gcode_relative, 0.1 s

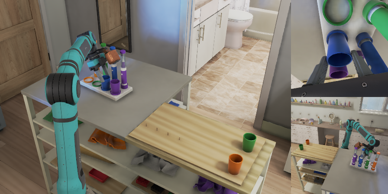R 666 259 976, 5 -42 -91, 99 10 0, 52. Base. Camera -548 -732 1856, 72 43 -55, 51 -86 -1

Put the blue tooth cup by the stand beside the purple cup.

G91 G1 X0.0 Y0.0 Z0.0 A0.0 B0.0 C0.0 S68.4
